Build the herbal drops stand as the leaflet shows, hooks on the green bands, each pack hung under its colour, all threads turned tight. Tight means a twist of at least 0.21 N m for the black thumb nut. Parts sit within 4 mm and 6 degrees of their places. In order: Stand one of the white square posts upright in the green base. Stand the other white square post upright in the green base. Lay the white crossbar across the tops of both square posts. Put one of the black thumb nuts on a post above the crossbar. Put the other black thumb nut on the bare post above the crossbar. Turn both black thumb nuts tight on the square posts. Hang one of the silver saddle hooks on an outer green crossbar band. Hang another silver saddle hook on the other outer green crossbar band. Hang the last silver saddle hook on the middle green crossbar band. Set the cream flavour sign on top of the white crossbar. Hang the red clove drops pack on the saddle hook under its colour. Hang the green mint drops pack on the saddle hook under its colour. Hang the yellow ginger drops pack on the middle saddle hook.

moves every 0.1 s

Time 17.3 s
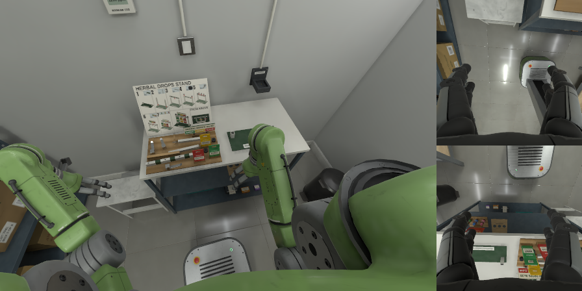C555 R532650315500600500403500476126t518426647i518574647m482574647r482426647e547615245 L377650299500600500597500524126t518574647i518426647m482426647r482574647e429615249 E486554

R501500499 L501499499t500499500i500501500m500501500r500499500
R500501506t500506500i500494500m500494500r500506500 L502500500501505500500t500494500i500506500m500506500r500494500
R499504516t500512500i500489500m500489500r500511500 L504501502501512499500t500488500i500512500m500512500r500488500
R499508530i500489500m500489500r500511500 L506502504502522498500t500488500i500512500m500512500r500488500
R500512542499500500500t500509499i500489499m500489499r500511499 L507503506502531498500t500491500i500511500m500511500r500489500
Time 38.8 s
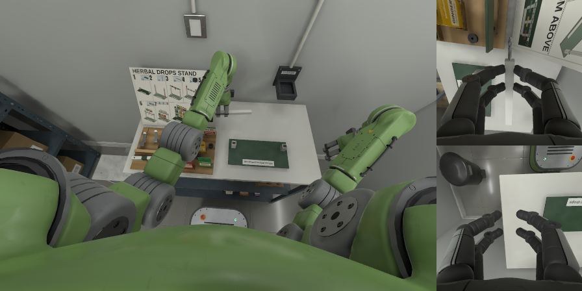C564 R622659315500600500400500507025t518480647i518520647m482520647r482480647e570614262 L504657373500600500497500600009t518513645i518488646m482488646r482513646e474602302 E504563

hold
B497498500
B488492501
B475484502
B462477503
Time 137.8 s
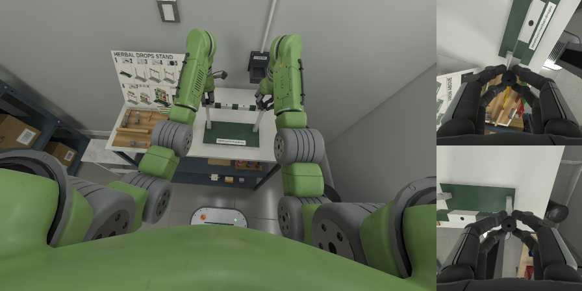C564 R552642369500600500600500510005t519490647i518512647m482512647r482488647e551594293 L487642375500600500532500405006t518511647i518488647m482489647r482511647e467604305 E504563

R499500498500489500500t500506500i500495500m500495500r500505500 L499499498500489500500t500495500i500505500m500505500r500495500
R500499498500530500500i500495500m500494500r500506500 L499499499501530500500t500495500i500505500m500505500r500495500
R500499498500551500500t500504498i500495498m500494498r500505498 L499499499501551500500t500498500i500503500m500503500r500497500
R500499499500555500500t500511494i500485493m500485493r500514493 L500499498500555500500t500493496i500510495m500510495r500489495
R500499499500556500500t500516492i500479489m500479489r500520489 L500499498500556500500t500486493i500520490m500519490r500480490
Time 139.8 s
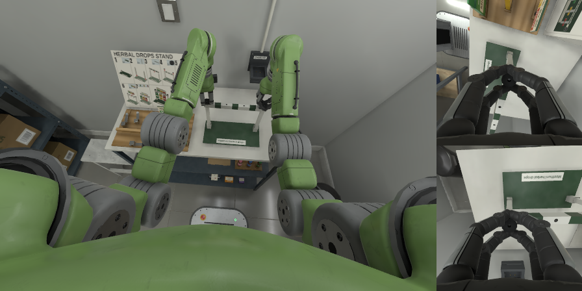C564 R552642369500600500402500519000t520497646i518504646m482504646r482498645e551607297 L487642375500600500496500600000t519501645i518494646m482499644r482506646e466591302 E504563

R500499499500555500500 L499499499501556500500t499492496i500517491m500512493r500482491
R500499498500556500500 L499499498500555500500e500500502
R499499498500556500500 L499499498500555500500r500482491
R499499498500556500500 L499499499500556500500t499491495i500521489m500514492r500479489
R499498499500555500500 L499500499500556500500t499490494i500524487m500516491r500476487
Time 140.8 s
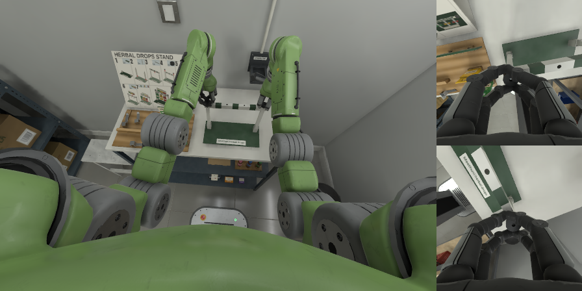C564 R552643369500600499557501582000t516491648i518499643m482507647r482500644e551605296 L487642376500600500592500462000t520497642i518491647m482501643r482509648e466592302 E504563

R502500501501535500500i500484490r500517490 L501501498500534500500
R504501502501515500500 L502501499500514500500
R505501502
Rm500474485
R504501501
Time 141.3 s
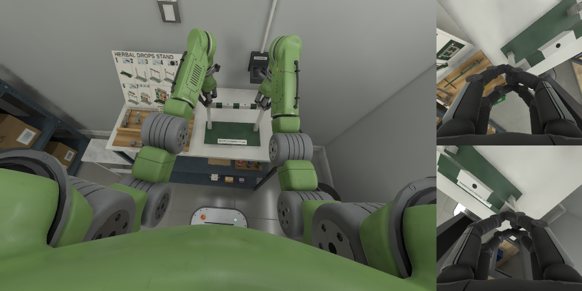C564 R552642369500600500579500562000t515490649i518498643m482508647r482499644e551606297 L487642376500600501576500435000t520497642i518489648m482501643r482509648e467591302 E504563

hold
Ri500486491m500474485r500518489
Rt503523488m500475485r500517489
Rt503519491i500492494m500481489r500511493 Lm500516491
Rt502510495i500501500m500491495r500501499 L501502498
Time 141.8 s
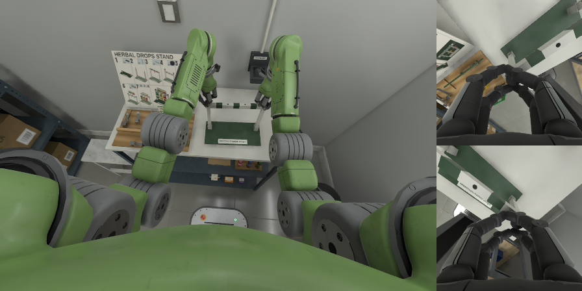C564 R551642370500600500579500561000t517491648i518499643m482508647r482498643e551606297 L487642376500600501576500435000t520497642i518489648m482501643r482510648e467591302 E504563

Rt501506497i500505502m500496498r500497501
Ri500505502
R501500499500500500500t501506497i500505502m500497498 L501499499500500500500
Rt501506497i500506502m500497498
Rt501505497
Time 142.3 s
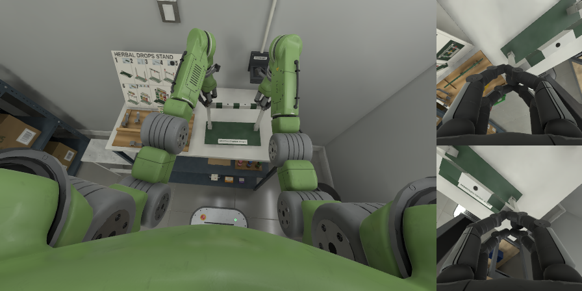C564 R551642370500600501579500561000t518491648i518501643m482507646r482494645e551606297 L487642376501600501576500435000t520497642i518489648m482501643r482510648e466591302 E504563

hold
L501500498
R501499498500500500500t500504498i500505502m500497499 L501499499
Rr500502499 L501499499i500528484
R501500499 Lt499493495m500515490r500473484
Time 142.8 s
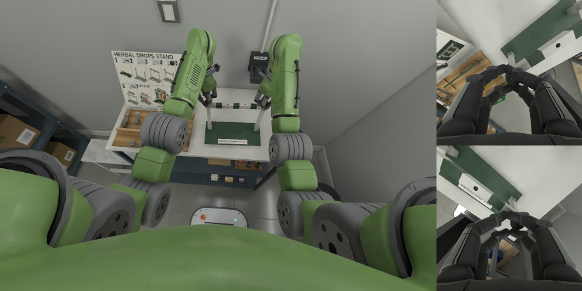C564 R551641370500600501579500561000t518491647i518503642m482507646r482494645e551606296 L487642376501600500576500435000t520497642i518489648m482501643r482509648e466591302 E504563

Lt499494495i500527484
R501499498 Li500526485m500514490r500474484
Lt498495496r500475485
Rm500496499 Lt499495496i500524486m500513491
Lr500476485
Rt500503499 Lt499496496i500522487m500512492r500477486
Rt500497500i500509503m500502500r500497501 Lt499505499i500512492m500502496r500487491
Rt500486500i500519503m500513500r500487501 Lt499520503i500493499m500484502r500506498
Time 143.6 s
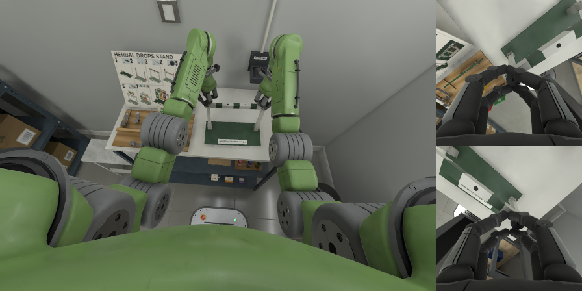C564 R551641369500600501579500561000t518490647i518505643m482508646r482493645e551605296 L487642376501600501576500435000t520500639i518491646m482499640r482510646e466591301 E504563

Rt500480500i500525503m500519500r500480501 Lt499531505i500479502m500471505r500520501
R501500499i500525504m500519501 Lt499532506i500478503m500471505r500521501
Rt501492500i500523504m500517501 Lt499531507i500484502m500482503r500517501
Ri500520504m500513501 Lt499526507i500494500m500494501
Rt501501500i500516504m500510501r500499501 Lt499517505i500503499m500498500r500500499
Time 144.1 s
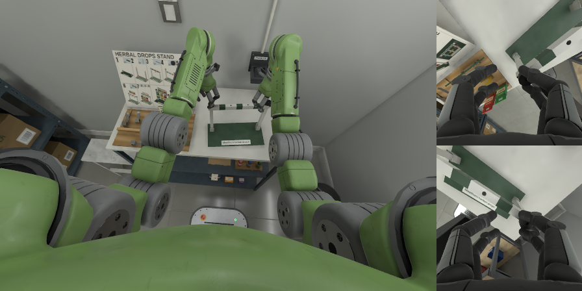C564 R551641370500600501579500561036t518472647i518523645m482526646r482474646e552606297 L487641377501600501576500435041t519528645i518471648m482471646r482531647e467590303 E504563

Ri500513503m500506500 Lt499502502i500516496m500510498r500484496
Rr500501500 Lt499484496i500524492m500520494r500477493
Rt500501500r500501500 L502500500t500479494i500525490m500523492r500475491
Rt500501500i500513504 Lt500484495i500516493m500516494r500480493
Rt500501500 Lt500488497i500504499m500507499r500489497
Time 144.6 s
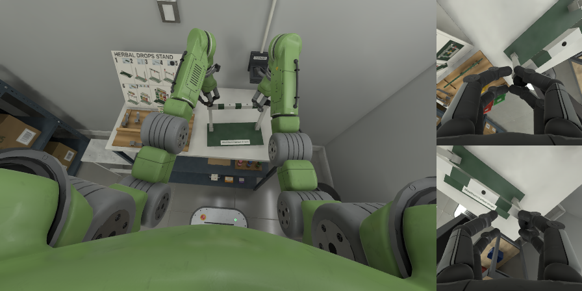C564 R550641370499600501579500561033t519473647i518523646m482525645r482474647e550605297 L487642376501600501576500435000t519513641i518498638m482493639r482506639e467591302 E504563

Rt500501500m500506502 Lt500502502i500490505m500495504r500506504
R504501500t500501500 L501499500t500511505i500478508m500484507r500518507
R506496500499501499500i500515503 L502493499t500513505i500479507m500483506r500519507
R508490500 L503486498499499500500t499512504i500486504r500520506
R508483500i500514502 L504482498t499509503i500494501r500519505
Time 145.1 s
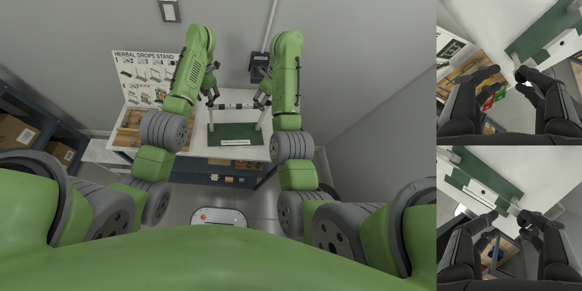C564 R552638369500600500580500561041t519474647i518531649m482528647r482474647e551604297 L487638376501600500577499436033t518525646i518476647m482476646r482523647e467589302 E504563

R506481499m500504501 L503481498t499503501r500512502
R502487498i500495499m500498500 L502487498t500499500r500503500
Ri500489498m500495500 Lr500497499
R498498498m500495499 L498499498r500495499
hold
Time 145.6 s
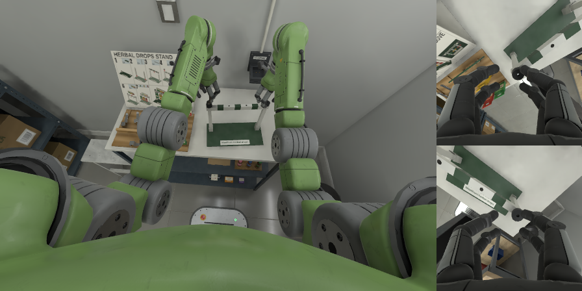C564 R552634369500600500580500561037t519474647i518527647m482526647r482474647e550599297 L487634376501600500577500436035t518526647i518475647m482475646r482527647e466586302 E504563

R499499499i500497499
hold
Lr500499500
L500500499
hold
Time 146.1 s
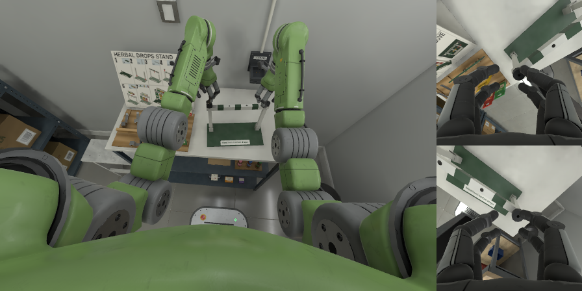C564 R552634369500600500580500561035t519474647i518525647m482525647r482474647e550599297 L487634376501600500577499436035t518526647i518475647m482475646r482525647e466586302 E504563

hold
hold
L500500498500493500500t500494500i500505500m500505500r500495500
L500500498500484500500
L500500498500474500500t500494500i500505500r500495500
L500499498500468500500t500497499i500504499m500503499r500496499
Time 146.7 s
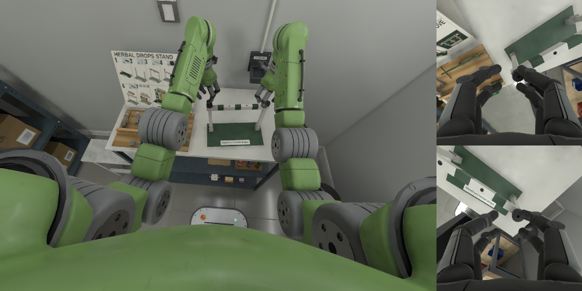C564 R552634369500600500580500561035t519474647i518525647m482525647r482474647e551599297 L487634375501600500589499454025t518520647i518479647m482479646r482521647e466587302 E504563

L500499497500464500500t500492497i500511496m500511496r500488496
L501499497500462500500t501500500i500501500m500501500r500499500
L501499498500462500500t500502501
L500500498500463500500
L500499497500462500500
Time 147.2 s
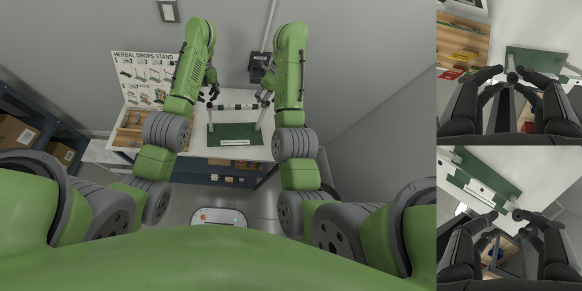C564 R552634369500600500580500561035t519474647i518525647m482525647r482474647e551599297 L487634375501600500598499519021t518519647i518482646m482482646r482518646e467591303 E504563

L500500497500462500500
L501499497500462500500
L500500497499462500500e501502504
L500499498499463500500e501499503
L500500498500463500500e501498502
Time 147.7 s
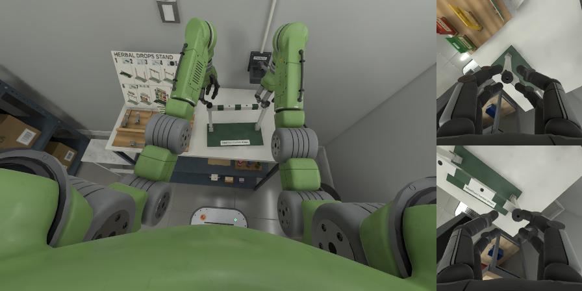C564 R552634369500600500580500561035t519474647i518525647m482525647r482474647e551599297 L488635374501600500564500577022t518519647i518481646m482481646r482519647e467594303 E504563

L501500498500462500500
L500499497500462500500
L500499497500462500500
L500499497500462500500
L501500498500462500500
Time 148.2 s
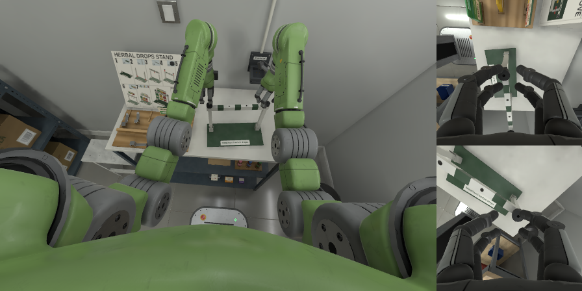C564 R552634369500600500580500561035t519474647i518525647m482525647r482474647e551600297 L488635374501600500500500600022t518519647i518481646m482481646r482519647e467597303 E504563

L501500498500462500500
L500499498499463500500
L500499497499463500500
L500499497500462500500
L500499497500462500500
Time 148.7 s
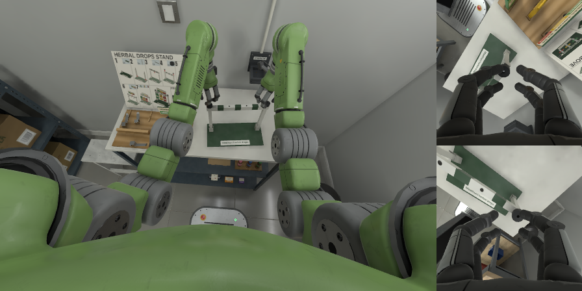C564 R552635369500600500580500561035t519474647i518525647m482525647r482474647e550600297 L488635373501600500441500581022t518519647i518481646m482481646r482519647e468600304 E504563

L500499498500462500500
L501499498500462500500
L501499498500463500500
L500499497500463500500
L500499497500462500500
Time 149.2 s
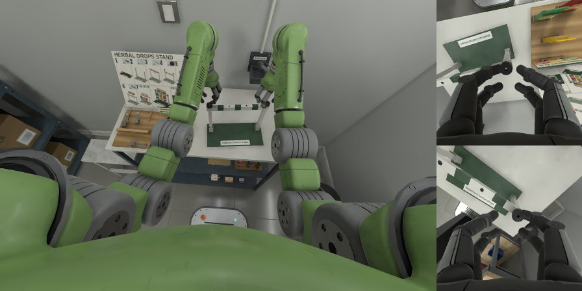C564 R552635369500600500580500561035t519474647i518525647m482525647r482474647e550600297 L489635373500600500402500519022t518519647i518481646m482481646r482519647e468601303 E504563

L500499497500462500500
L500500497499462500500
L500500497499462500500
L500499498500462500500
L500499498500462500500
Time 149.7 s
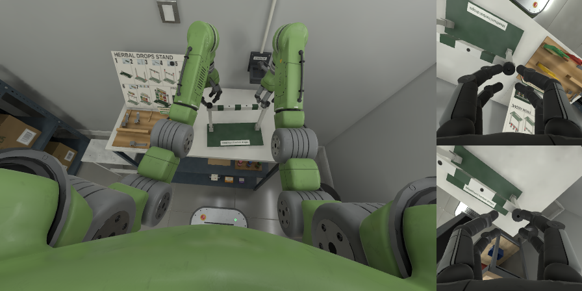C564 R552635369500600500580500561035t519474647i518525647m482525647r482474647e551600297 L489635372500600500412500452022t518519647i518481646m482481646r482519647e468600303 E504563

L500499497500462500500
L500499497500462500500
L501499497500462500500
L501499498500462500500
L500500498500462500500
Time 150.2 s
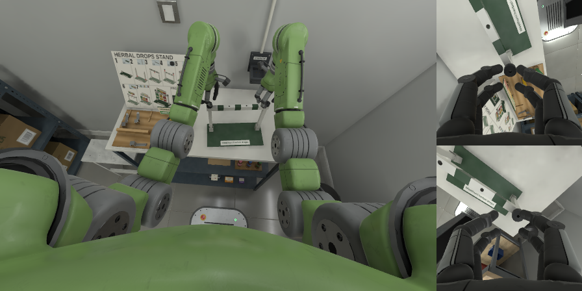C564 R552634369500600500580500561035t519474647i518525647m482525647r482474647e551600297 L490635372500600499463499407022t518519647i518481646m482481646r482519647e468600303 E504563

L500499498501462500500
L500499497501463500500
L500499497500466500500
L500499498500473500500
L500499498500481500500
